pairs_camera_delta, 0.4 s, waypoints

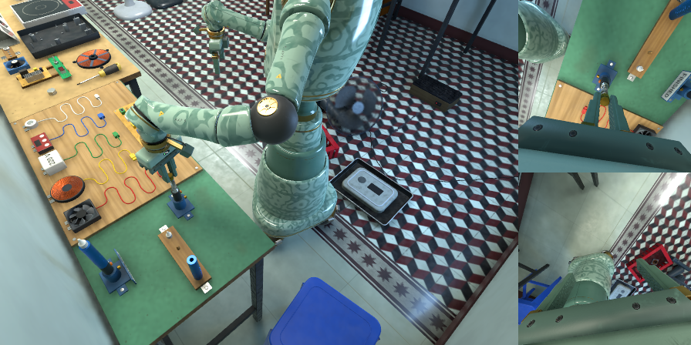R -169 -470 1343, 0 63 78, 8 -78 62, 110. L -244 7 852, 0 63 78, -59 63 -50, 16. Base. Camera 1625, 0 -63 -78

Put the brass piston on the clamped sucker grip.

R: position x=+0 y=+0 z=+0 | L: position x=+0 y=+2 z=+3 rotation rx=+0.0 ry=-28.7 rz=-35.8 grip=+15 | base forward=+0 left=+0 turn_left=+0.0
